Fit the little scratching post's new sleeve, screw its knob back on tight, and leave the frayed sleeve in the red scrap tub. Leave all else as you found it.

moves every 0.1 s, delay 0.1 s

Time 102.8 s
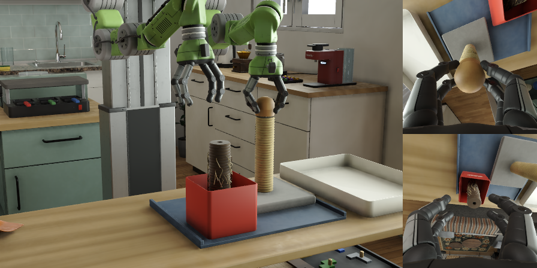C513 R499557602509599488582500557069t519457647i518543646m482542646r482457647e453523670 L546570642500600500400500492038t519526645i518473646m482473646r482527646e522517716

L499499502500489500500t499502500i500499500m500498500r500502500
L499499502500476500500t500505500i500496500m500494500r500505500
L499499502500459500500t500506500i500495500
L500499501500448500500t500504501
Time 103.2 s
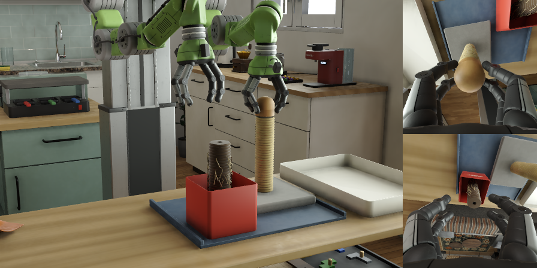C513 R499557602509599488582500557069t519457647i518543646m482542646r482457647e453522670 L545570642500600500406500466045t518531645i518470646m482469646r482531646e522518716

L500499501499444500500
L500499501499444500500i500499501r500501501
L500499501500444500500m500500501
L500499501500444500500
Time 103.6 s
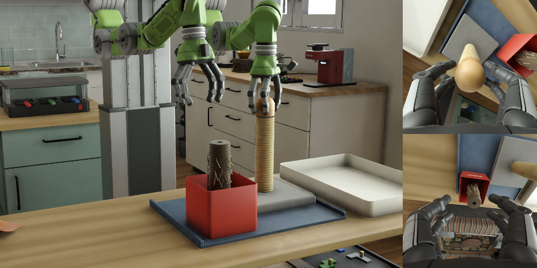C513 R499557602509599488582500557069t519457647i518543646m482542646r482457647e453522670 L546570642500600500461500408051t518533646i518466646m482467646r482533646e523523715

L499499502500444500500
L499500502500444500500
L499499501500444500500
L499499501500444500500
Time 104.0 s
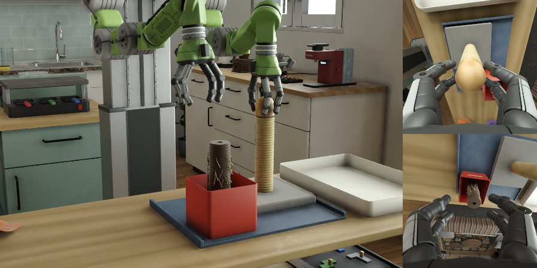C513 R499557602509599488582500557069t519457647i518543646m482542646r482457647e453522670 L545570642500600500542500409051t518533646i518466647m482467647r482534647e523527714

L500499501500444500500
L500500501500445500500e501502496
L500499501500444500500e501498498
L499499502500444500500e501499498
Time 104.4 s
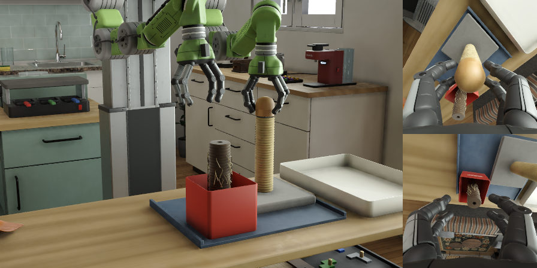C513 R499557602509599488582500557069t519457647i518543646m482542646r482457647e453522670 L546570642500600500595500470051t518533646i518466647m482467647r482534647e523530713

L499500502500444500500e501501498
L500499501500444500500e501499498
L500499501500444500500e501499498
L500499502499444500500e501499498
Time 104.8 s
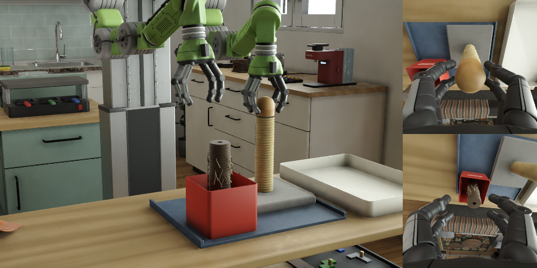C513 R499557602509599488582500557069t519457647i518543646m482542646r482457647e453522670 L545570642500600500586500550051t518533646i518466647m482467647r482534647e523530713

L500499502499444500500e501500499
L500499502500444500500e501499498
L499500502500444500500e501499497
L499499501500444500500e501500497
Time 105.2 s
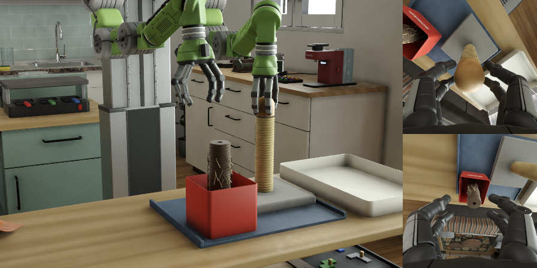C513 R499557602509599488582500557069t519457647i518543646m482542646r482457647e453522670 L546570642500600500521500598051t518533646i518466647m482467647r482534647e523530713

L499499501499444500500e501501497
L500499501499444500500e501500498
L500499502500444500500
L500499502500457500500
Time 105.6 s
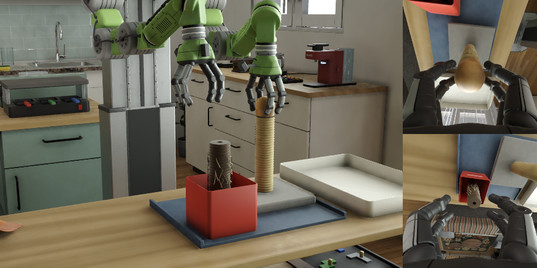C513 R499557602509599488582500557069t519457647i518543646m482542646r482457647e453522670 L546570642500600500442500581051t518533646i518466647m482467647r482534647e523530713

L499499501500479500500
L499499501500494500500
hold
hold
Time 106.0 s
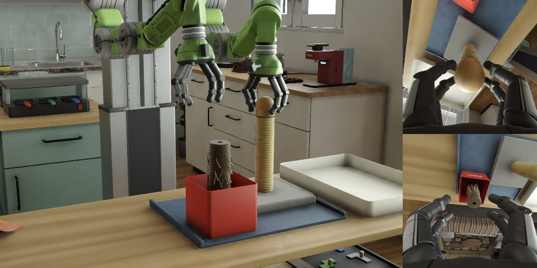C513 R499557602509599488582500557069t519457647i518543646m482542646r482457647e453522670 L545570642500600500421500561051t518533646i518466647m482467647r482534647e523532712

Lt500495500i500505500m500506500r500495500
L500500502500501500500
Lt500495500i500505500m500506500r500495500
L499501501500503500500t500495500i500506500m500506500r500494500
L499500501500508500500t500495500i500506500m500501500r500494500
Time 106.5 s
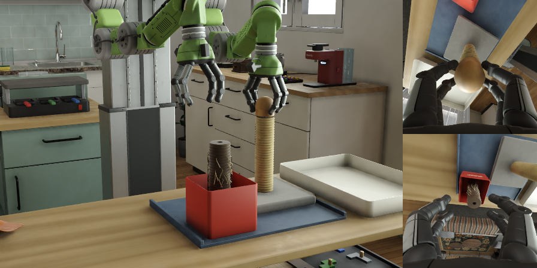C513 R499557602509599488582500557069t519457647i518543646m482542646r482457647e453522670 L546570642500600500421500562041t518528646i518471647m482472647r482529647e523532712

L499499501500516500500t500501500i500502500r500494500
L499499501500532500500t500494498i500510497m500512497r500490497
L500500501500547500500t500481493i500528489m500530488r500473489
L499499501500554500500t500470487i500542478m500544477r500458478
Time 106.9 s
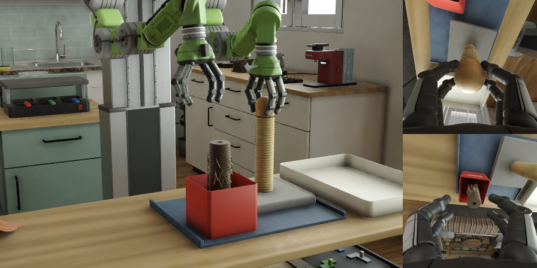C513 R499557602509599488582500557069t519457647i518543646m482542646r482457647e453522670 L545571642500600500448500586037t518526646i518474647m482473647r482526647e523531713

L499499502500556500500t500468485i500544475m500546474r500455475
L499498502500556500500i500543477m500545476
L499498502500556500500t499470486i500543477r500456476
L499498501500556500500
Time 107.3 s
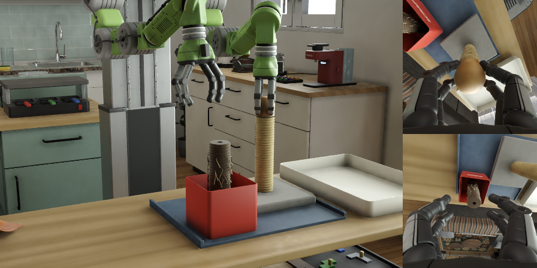C513 R500557602509599488582500557069t519457647i518543646m482542646r482457647e453522670 L546571642501600500528499596033t519524645i518475646m482475646r482525646e523528714

L499498501500556500500
L499498502500556500500
L499498502500556500500
L499498501500555500500
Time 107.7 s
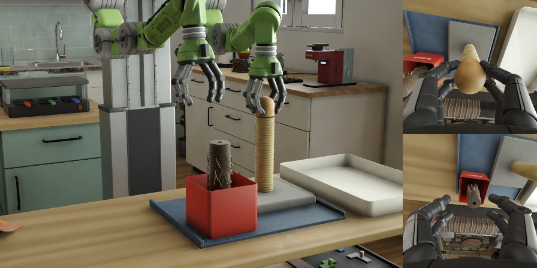C513 R500557602509599488582500557069t519457647i518543646m482542646r482457647e453522670 L546571642501600500590500544033t519524645i518475646m482475646r482525646e522524715

L499498502500556500500
L499498502500556500500
L499498501500555500500e501495497
L499498501500556500500e501499497
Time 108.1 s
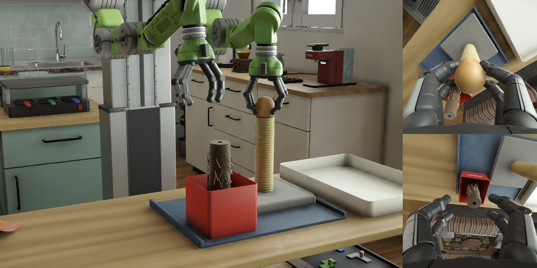C513 R499557602509599488582500557069t519457647i518543646m482542646r482457647e453522670 L546571642500600500593500464033t519524645i518475646m482475646r482525646e522520716

L499498502500556500500e501500498
L499498501500556500500e501499498
L499498501500556499500e501499497
L499498502500556499500e501499498
